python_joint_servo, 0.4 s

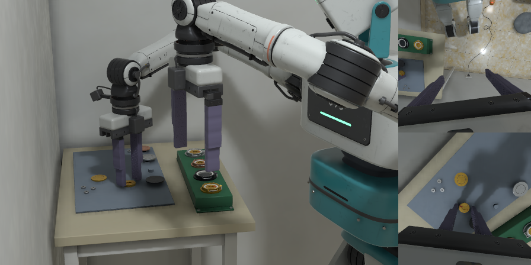R joints -50 115 44 99 -76 79 91, 442 -405 824, 0 0 -100, -90 -43 0, 41. L joints 117 6 -88 73 -65 102 -109, 440 -16 1013, 0 0 -100, 0 100 0, 128. Torso joints 234. Base. Camera 902 1015 1414, -39 -87 -31, -91 42 -1
right.servo_j([-0.881, 2.003, 0.761, 1.731, -1.324, 1.373, 1.581])
right.gripper.move(0.041)
left.servo_j([2.043, 0.103, -1.530, 1.278, -1.139, 1.782, -1.909])
left.gripper.move(0.128)
torso.move(0.234)
base.move(0.000, 0.000, 0.000)

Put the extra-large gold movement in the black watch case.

right.servo_j([-0.864, 2.016, 0.721, 1.733, -1.313, 1.343, 1.578])
right.gripper.move(0.029)
left.servo_j([2.044, 0.103, -1.530, 1.277, -1.138, 1.783, -1.909])
